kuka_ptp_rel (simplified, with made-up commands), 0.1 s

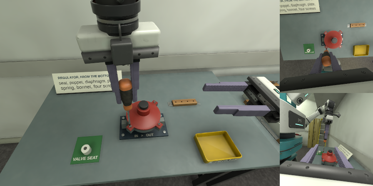R joints 5 66 -5 105 155 -74 96, 374 -201 240, 0 100 0, 100 0 0, 70. L joints 138 16 -112 102 -46 78 82, 365 34 254, 0 0 -100, 18 -98 0, 29. Torso joints 368. Base. Head 0 46. Camera 151 0 488, 70 0 -72, 0 -100 0

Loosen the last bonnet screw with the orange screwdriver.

R: PTP_REL {A1 0.12, A2 -0.02, A3 -0.08, A4 0.00, A5 -0.03, A6 0.03, A7 0.07}
L: PTP_REL {A1 -2.27, A2 1.18, A3 2.53, A4 0.32, A5 -2.00, A6 1.48, A7 -11.39}
L: GRIP(0.1)
